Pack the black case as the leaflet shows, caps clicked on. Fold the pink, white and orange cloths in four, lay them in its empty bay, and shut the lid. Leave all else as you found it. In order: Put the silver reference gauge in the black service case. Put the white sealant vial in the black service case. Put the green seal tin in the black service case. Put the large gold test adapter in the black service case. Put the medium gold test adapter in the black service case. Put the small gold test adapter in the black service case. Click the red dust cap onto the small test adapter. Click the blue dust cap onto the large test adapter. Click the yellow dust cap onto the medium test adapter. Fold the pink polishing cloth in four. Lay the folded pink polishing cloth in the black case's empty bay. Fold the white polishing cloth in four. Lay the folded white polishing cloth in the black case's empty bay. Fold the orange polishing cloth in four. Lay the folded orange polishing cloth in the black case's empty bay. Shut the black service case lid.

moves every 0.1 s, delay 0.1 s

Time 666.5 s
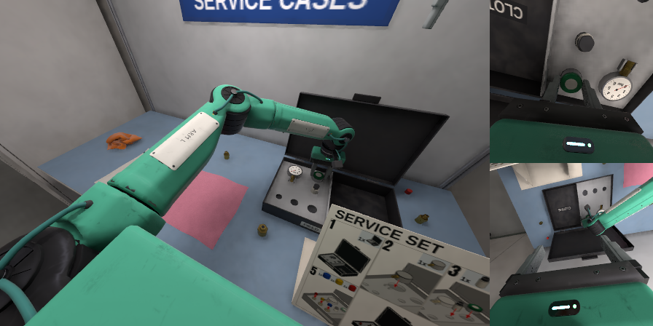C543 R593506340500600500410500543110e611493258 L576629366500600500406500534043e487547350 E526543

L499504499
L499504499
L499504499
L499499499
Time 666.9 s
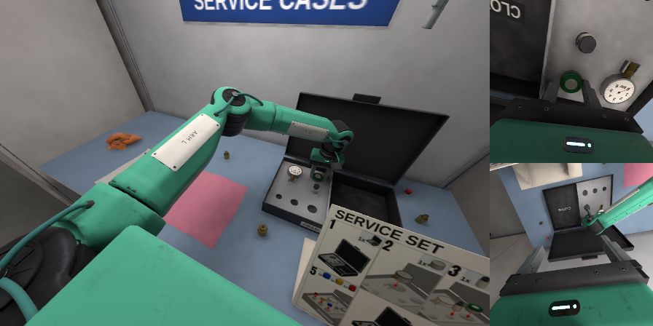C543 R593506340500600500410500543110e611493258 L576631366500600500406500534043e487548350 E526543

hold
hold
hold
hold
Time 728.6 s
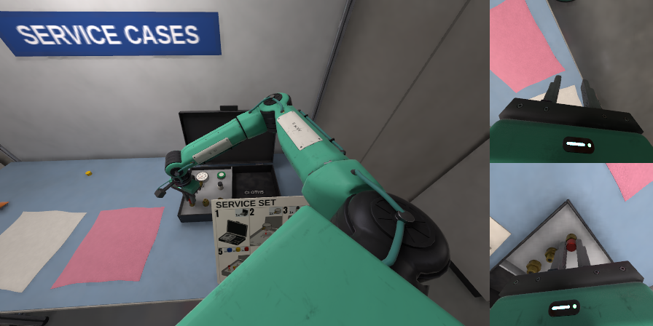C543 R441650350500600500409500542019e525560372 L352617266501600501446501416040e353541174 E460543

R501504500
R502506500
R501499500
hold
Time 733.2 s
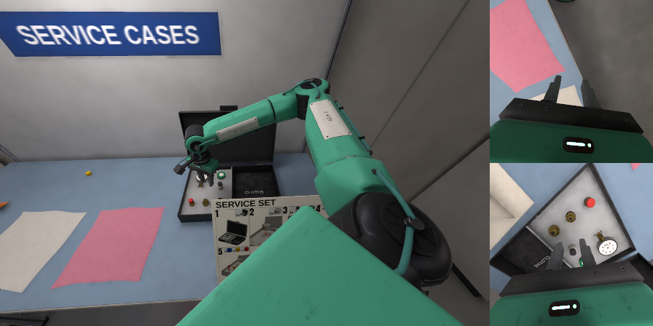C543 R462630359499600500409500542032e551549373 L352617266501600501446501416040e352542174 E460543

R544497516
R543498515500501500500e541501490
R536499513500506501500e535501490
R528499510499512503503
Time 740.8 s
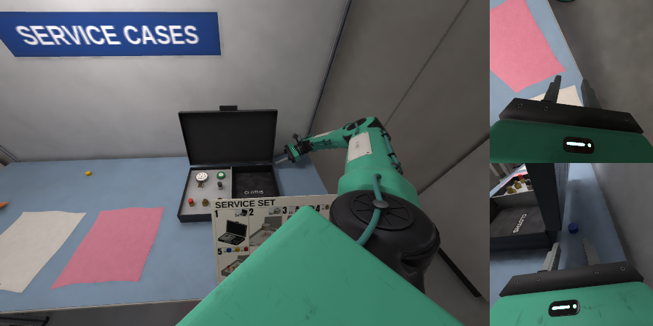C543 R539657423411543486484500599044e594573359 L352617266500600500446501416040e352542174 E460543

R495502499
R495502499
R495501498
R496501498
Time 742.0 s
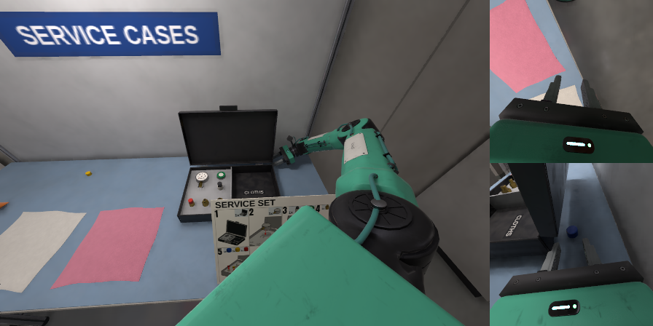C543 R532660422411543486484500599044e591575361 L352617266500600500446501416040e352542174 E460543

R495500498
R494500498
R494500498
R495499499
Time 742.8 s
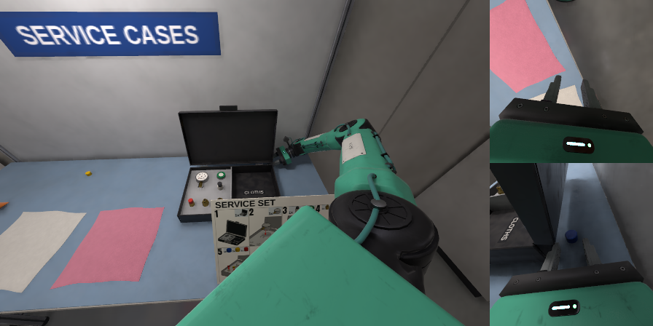C543 R528662422411544486484500599044e589575361 L352617266500600500446501416040e352542174 E460543

R494499498
R494499499
R495499499
R495499498
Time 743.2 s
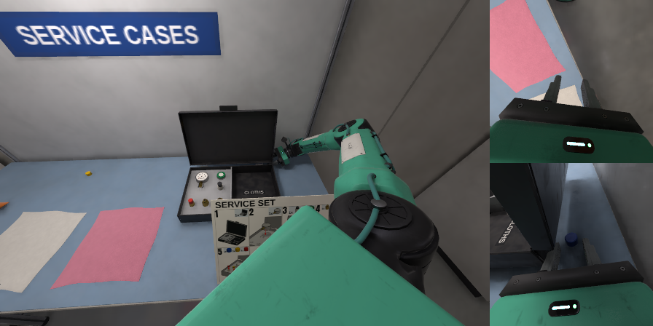C543 R525662422411543486484500599044e589576361 L352617266500600500446501416040e352542174 E460543

R494499498
R494499498
R495500498
R495500499
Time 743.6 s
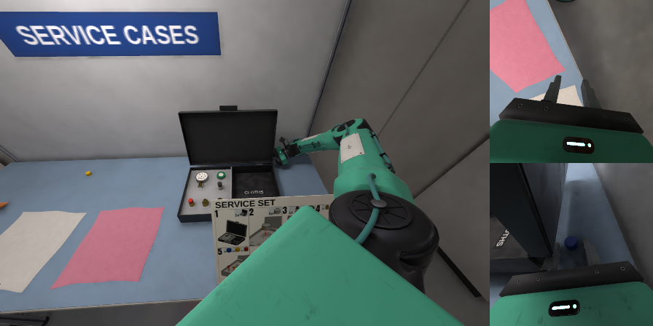C543 R523662422411543486484500599044e588576362 L352617266500600500446501416040e352542174 E460543

R495499499
R496499499
R497499498
hold
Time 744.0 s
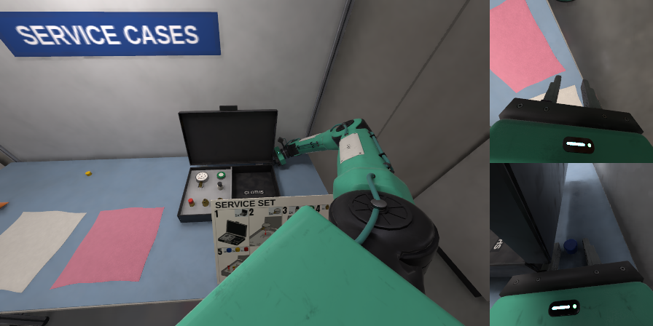C543 R521662422411543486484500599044e587576362 L352617266500600500446501416040e352542174 E460543

hold
hold
R500499499500500500496
hold
R500499499500500500496
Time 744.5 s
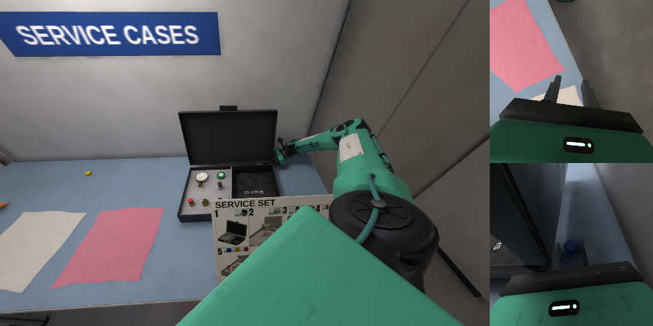C543 R520662422411543486484500599040e587576362 L352617266500600500446501416040e352542174 E460543

hold
R500498499500500500496
hold
R501499499500500500496
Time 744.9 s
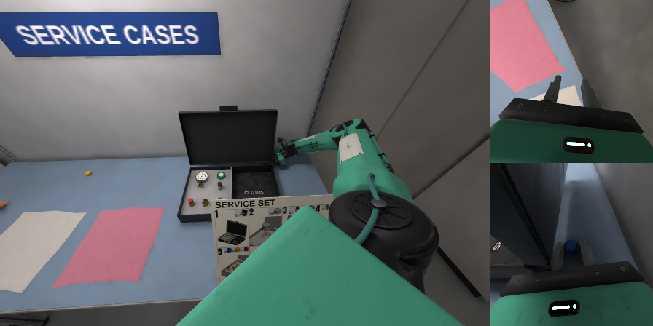C543 R520662422411543486484500599032e587576362 L352617266500600500446501416040e352542174 E460543

R501499498
R500499498501500500496
hold
R500499499500500500500
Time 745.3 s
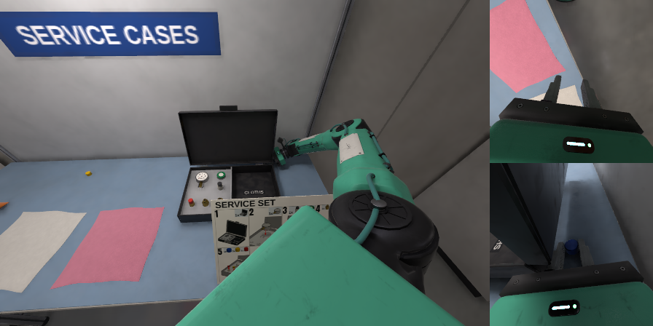C543 R520662421411543486484500599027e587576362 L352617266500600500446501416040e352542174 E460543

hold
R500498499500500500506
hold
hold
R503498499
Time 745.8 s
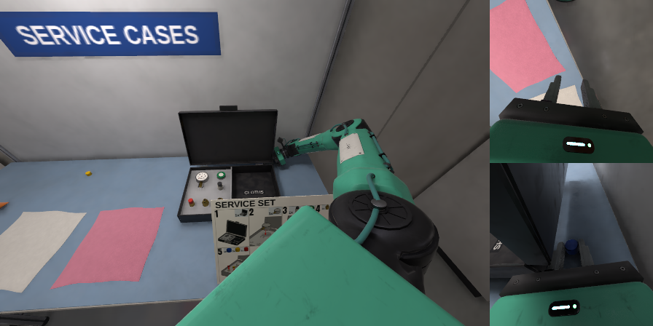C543 R520662422411543486484500599027e587576362 L352617266500600500446501416040e352542174 E460543

R507498499
R513497499
R518496500
R523496501
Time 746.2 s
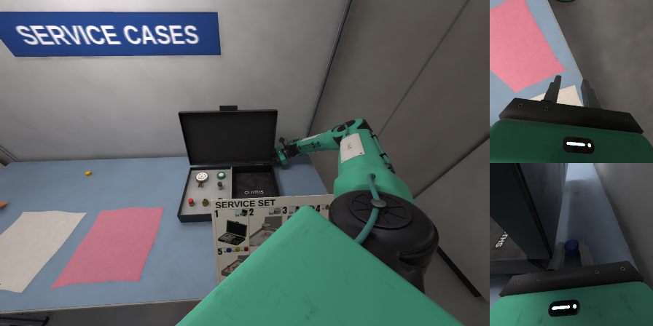C543 R525662422411543486484500599027e590576361 L352617266500600500446501416040e352542174 E460543

R525497500
R526498500
R527499501
R526498500
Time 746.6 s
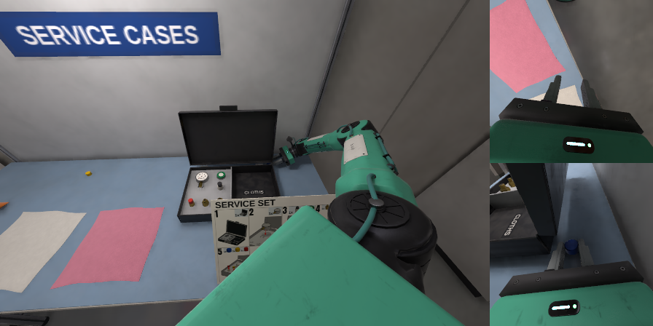C543 R534661422411543486484500599027e592576360 L352617266500600500446501416040e352542174 E460543

R526498499
R526499497
R526499495
R523499494
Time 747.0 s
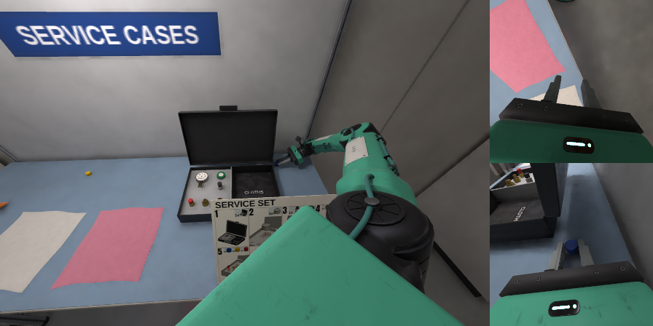C543 R546661423411543486484500599027e594578358 L352617266500600500446501416040e352542174 E460543

R520499493
R513499494
R508499496
hold
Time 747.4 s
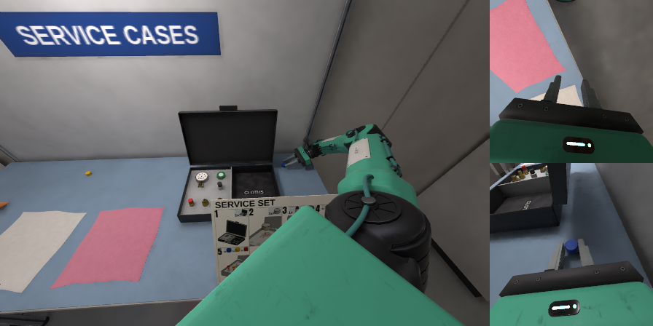C543 R555661421411543486484500599027e596578357 L352617266500600500446501416040e352542174 E460543

hold
hold
R500500498
R500501498
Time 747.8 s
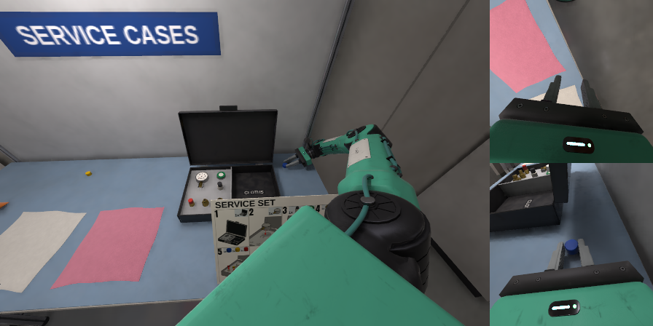C543 R555662420411543486484500599027e596578357 L352617266500600500446501416040e352542174 E460543

hold
R500499499
hold
hold
R500499498500500500519
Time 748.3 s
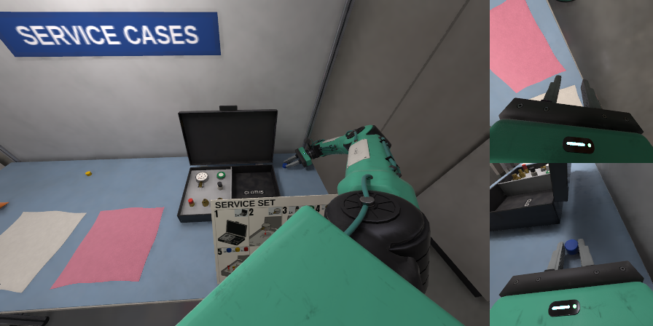C543 R556662420411543486484500599027e596578357 L352617266500600500446501416040e352542174 E460543

hold
hold
hold
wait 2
R500493499
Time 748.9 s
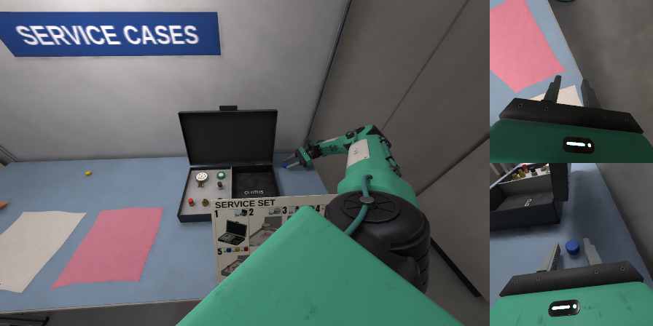C543 R556662420411543486484500599046e596578357 L352617266500600500446501416040e352542174 E460543

R500488499
R500481499501499499500e507485498
R500479498502497497500e508481497
R500485497505494495500
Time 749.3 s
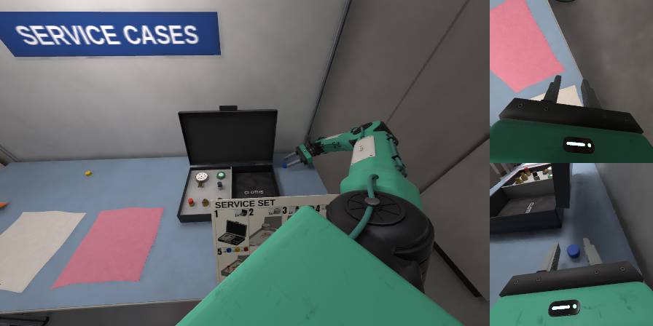C543 R555656420412545485482499598046e600572355 L352617266500600500446501416040e352542174 E460543

R501494497508491492500
R500498498509489491500
R500498498508488491500
R500498498508489491500
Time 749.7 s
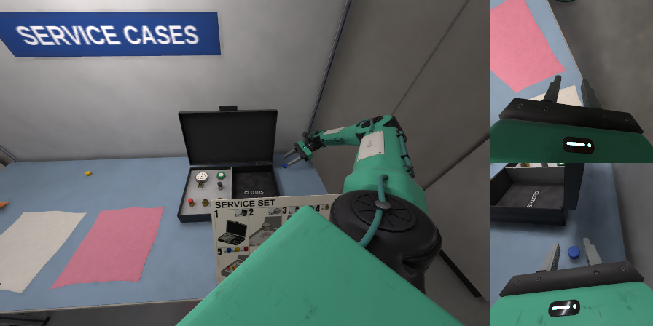C543 R556654420422558478466490594046e601568355 L352617266500600500446501416040e352542174 E460543

R500498497508489490500
R501497497509489490500
R500497498509489491500
R500498498508489491500
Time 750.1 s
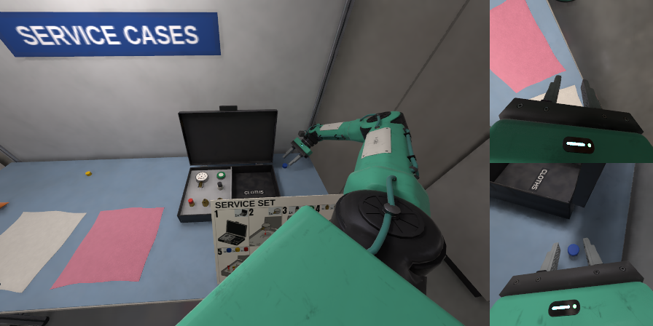C543 R556654419433570475451485586046e602566355 L352617266500600500446501416040e352542174 E460543

R500498498508489491500
R500498499509489490500
R500498499509489490500
R500497499508489491500
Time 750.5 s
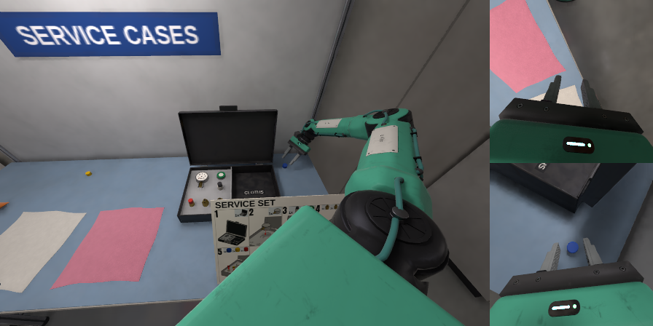C543 R556654419449582475435482574046e603563354 L352617266500600500446501416040e352542174 E460543

R501497498508488491500
R501498499508488491500
R500498500508489491500
R500497500509489490500
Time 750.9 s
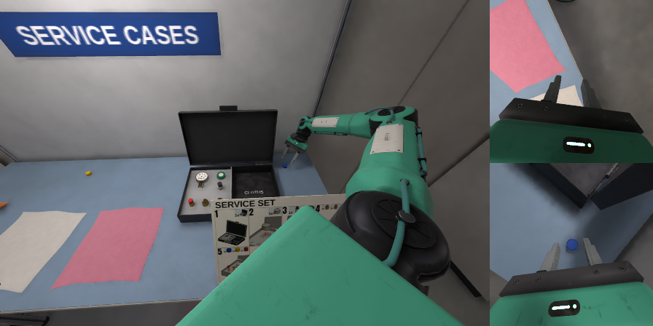C543 R556653419465591478421484559046e604561353 L352617266500600500446501416040e352542174 E460543

R500497499509489490500
R500497499508489491500
R500497500508489491500
R500497500509489491500
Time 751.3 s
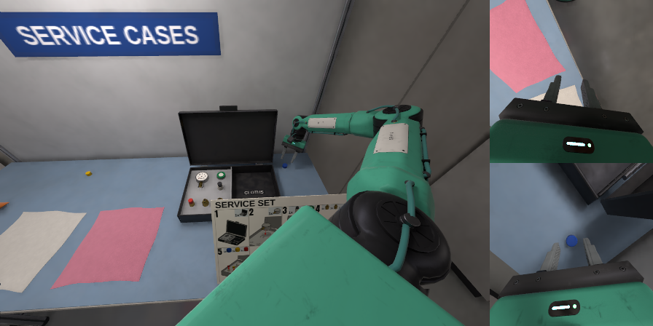C543 R556652420482597486410489543046e606560352 L352617266500600500446501416040e352542174 E460543

R500496500509489491500
R500496500507490492500
R501497500506492493500
R500498500505494495500
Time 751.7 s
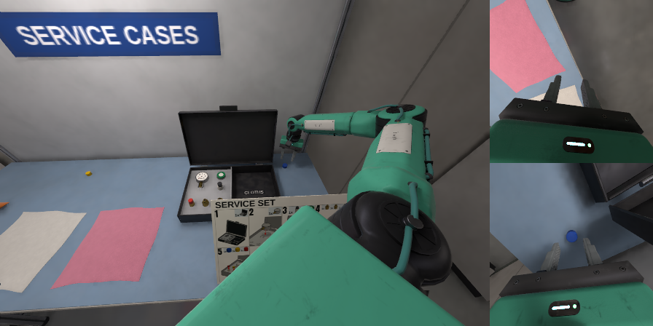C543 R556651420496600496404497527046e607559352 L352617266500600500446501416040e352542174 E460543

R500498500503497497500
R500498499501499498500
hold
hold
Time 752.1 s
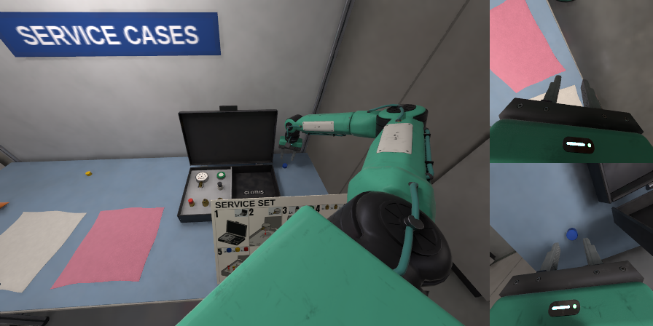C543 R556651421500600500403500523046e607559352 L352617266500600500446501416040e352542174 E460543

hold
R500503499
R500507498
R499513498
R499518499501499501497
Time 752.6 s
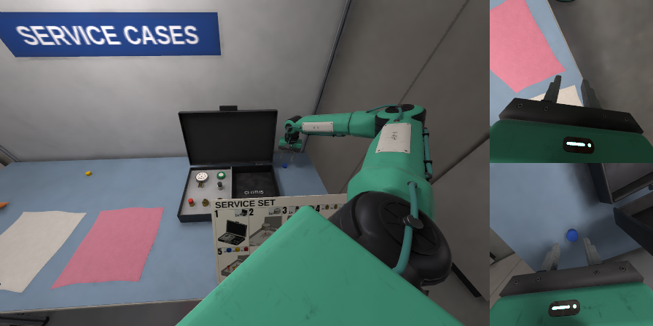C543 R556653420500600500403501523046e606559352 L352617266500600500446501416040e352542174 E460543

R499521499
R499519498
R500514499
R500509499
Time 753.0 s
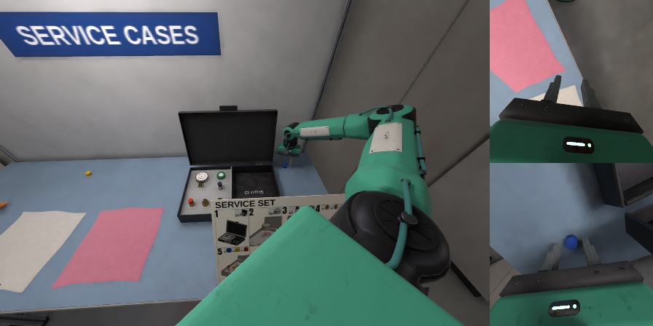C543 R555662420500600500403500522043e603560354 L352617266500600500446501416040e352542174 E460543

hold
hold
hold
R500499499500500500492
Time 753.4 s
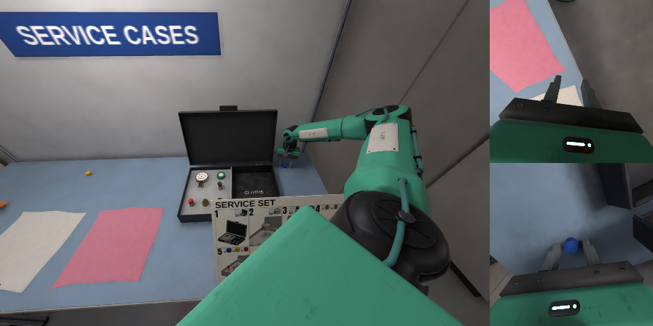C543 R555665420500600500403500522043e602561355 L352617266500600500446501416040e352542174 E460543

hold
R500499499500500500492
hold
R501499499500500500492
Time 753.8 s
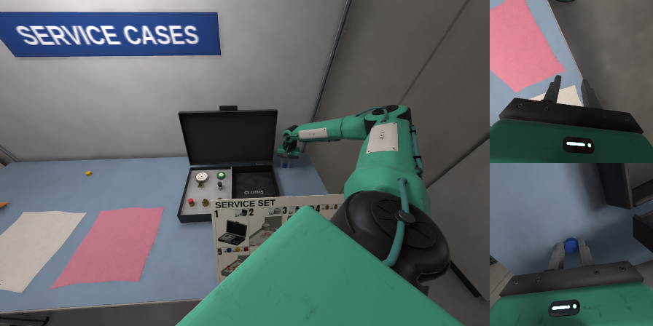C543 R555665420500600500403500522028e602561355 L352617266500600500446501416040e352542174 E460543

hold
R500499499500500500492
hold
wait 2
R500494499
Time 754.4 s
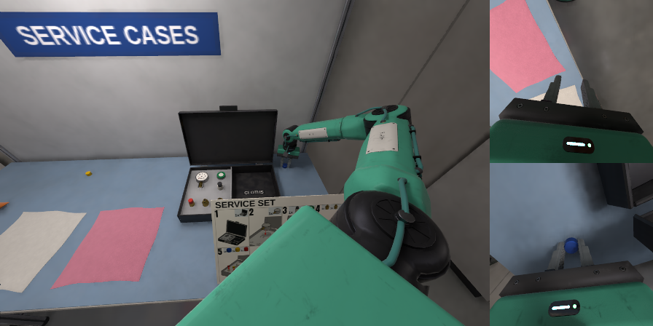C543 R555665420500600500403500522027e602561355 L352617266500600500446501416040e352542174 E460543

R500487499
R500476498
R500467497
R500460493
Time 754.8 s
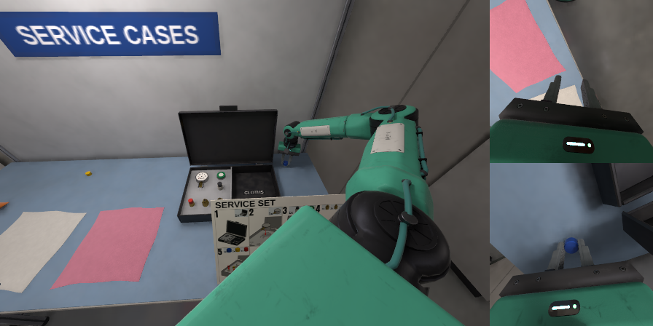C543 R555656420500600500403500522027e606560352 L352617266500600500446501416040e352542174 E460543

R499458487
R499465475
R498475463
R498484456
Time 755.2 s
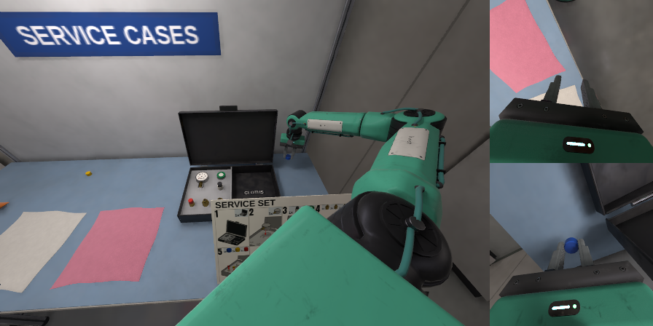C543 R555641410500600501403499522027e616560343 L352617266500600500446501416040e352542174 E460543

R496489454
R491492454499501500500
R484494456
R473495464499503500500
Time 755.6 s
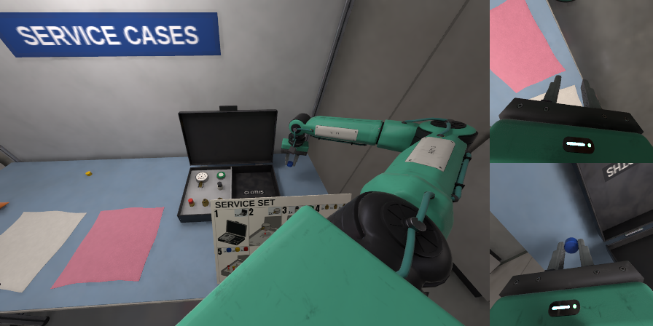C543 R551637391500600501403500523027e623562335 L352617266500600500446501416040e352542174 E460543

R464497471500505500500
R459498478500505500500
R457499482500504500500
R456499483500504501500
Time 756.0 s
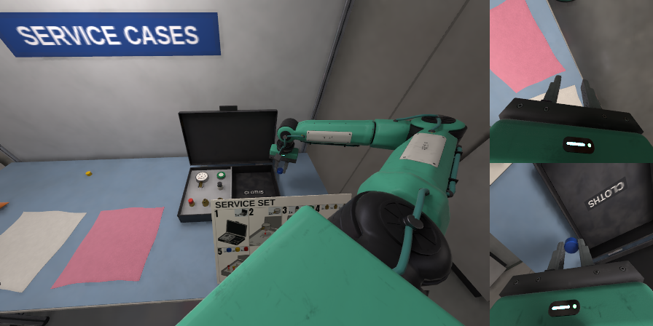C543 R534636381500600501405500530027e616560343 L352617266500600500446501416040e352542174 E460543

R456499482500505501500e470491529 Le500500502
R456499482500505500500
R456498484500505500500
R457500483500505501500
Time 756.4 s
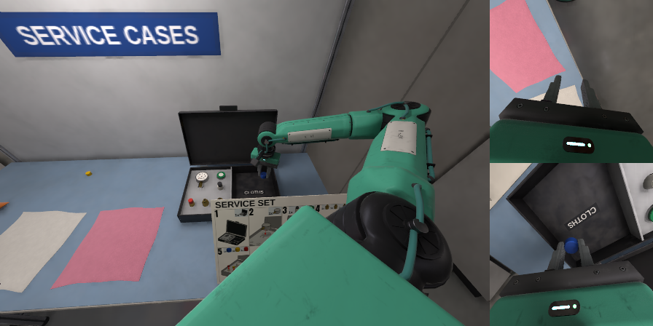C543 R514636373500600500407500537027e602556355 L352617266500600500446501416040e352542174 E460543

R457499484500505501500
R457499483500505500500e455492525
R456499483500505500500e453492523
R457500481500505501500e455495519
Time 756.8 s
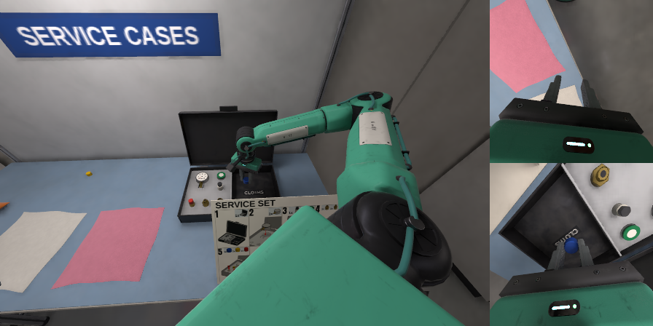C543 R495637366501600500410500545027e583554366 L352617266500600500446501416040e352542174 E460543

R458500479500505501500e455497516
R459499477500506501500
R462502477500506501500
R470509481500505500500
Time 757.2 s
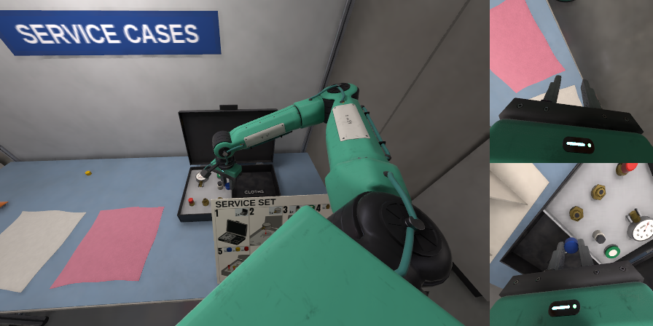C543 R479636357500600500414500551027e569551370 L352616266500600500446501416040e352541174 E460543

R479515486500504500500
R489514492
R498511497
hold
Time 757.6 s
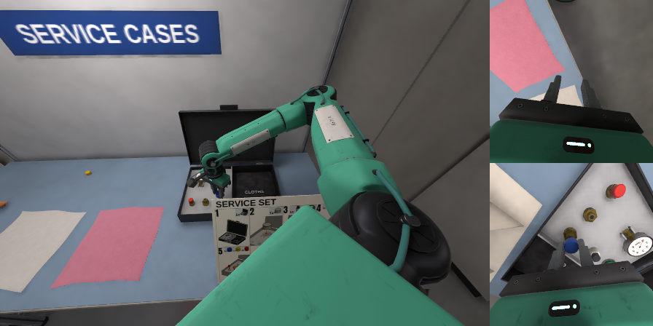C543 R471642352500600500417500555027e556554373 L352616266501600500446501416040e353541174 E460543

R502501500
hold
hold
hold
hold
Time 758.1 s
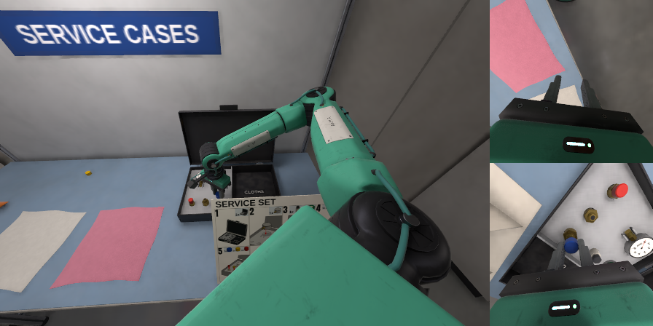C543 R471643353500600500417500555027e556555373 L352616266501600500446501416040e352541174 E460543

R502500500
hold
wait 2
R501500499
R502503499
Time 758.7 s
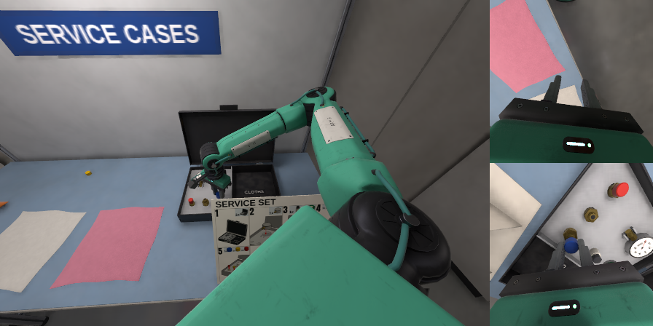C543 R471643353500600500417500555027e556555373 L352616266500600500446501416040e352541174 E460543

R502505498
R502505498
R501504499
R501505500
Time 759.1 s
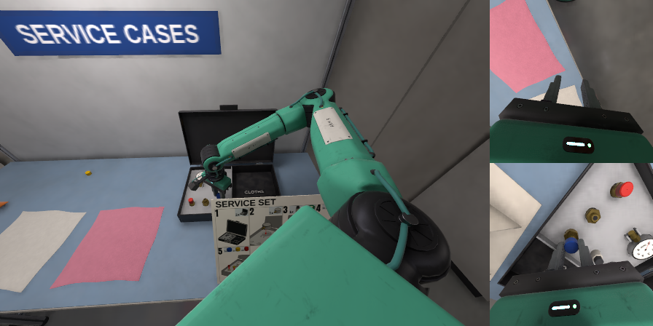C543 R472645352500600500417500555027e556556373 L352616266500600500446501416040e352541174 E460543

R501505499
R501503499
R501503499
R501504500
